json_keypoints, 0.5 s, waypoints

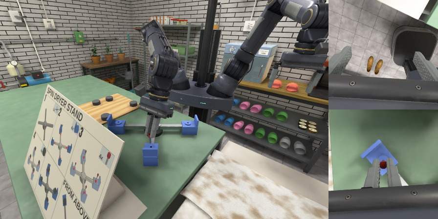R 677 -41 934, 33 -8 -94, -20 -98 1, 12. L 361 385 1067, 0 0 -100, 0 -100 0, 110. Base. Camera 1032 157 1250, -81 -34 -48, -39 92 2
{"right": {"points": [636.9, -31.4, 1047.1, 680.2, -25.1, 934.2, 673.9, -56.0, 934.5]}, "left": {"points": [361.1, 384.8, 1187.1, 360.9, 319.7, 1067.2, 360.9, 449.7, 1067.1]}, "base": [0.0, 0.0, 0.000]}

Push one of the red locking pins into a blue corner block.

{"right": {"points": [637.2, -31.6, 1039.0, 679.7, -30.2, 926.3, 675.7, -50.2, 926.4]}, "left": {"points": [361.1, 384.2, 1187.2, 361.0, 319.2, 1067.2, 360.9, 449.2, 1067.2]}, "base": [-0.1, 0.0, 0.000]}
